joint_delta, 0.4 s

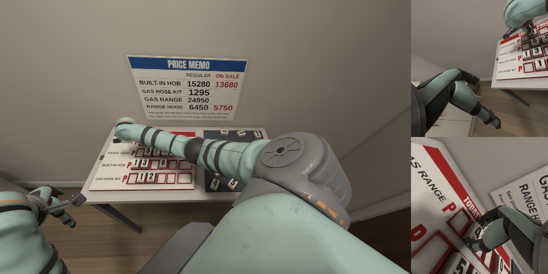R joints 49 14 -24 54 25 -105 99, 595 -245 32, -15 -15 -98, 71 -71 -1, 36, tips 13 16 104, 18 64 105, 3 64 105. L joints 26 -7 -21 131 57 -164 91, 397 82 218, 0 0 -100, -100 0 0, 81, tips 13 10 103, 18 -89 104, 3 -90 105. Torso joints 305. Base. Head -47 47. Camera 81 -59 632, 42 -50 -76, -73 -69 5

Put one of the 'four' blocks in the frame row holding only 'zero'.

R500500497492497511499501t500499500i501501500m500501500 L501501500499500501500500 B500500500
